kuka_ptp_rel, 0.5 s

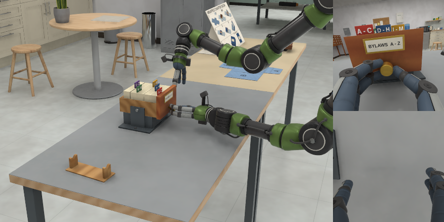R joints 31 39 68 42 -112 82, 632 -465 72, 8 -2 -100, -18 -98 0, 126, tips 0 -78 143, 12 78 145, -12 77 145. L joints -38 12 75 77 -22 2, 628 -202 73, 94 -34 0, -33 -92 -20, 15, tips 0 15 145, 12 -18 147, -12 -16 146. Torso joints 558. Base. Camera 538 1353 691, 7 -92 -37, -100 -8 0

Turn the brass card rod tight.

L: PTP_REL {A1 -3.06, A2 1.01, A3 4.31, A4 -54.35, A5 -14.20, A6 21.52}
L: GRIP(0.0)
L: SET_thumb({thumb_x 0.0, thumb_y -2.8, thumb_z -0.5})
L: SET_index({index_x 0.0, index_y 3.0, index_z -0.7})
L: SET_middle({middle_x 0.0, middle_y 3.2, middle_z -0.7})
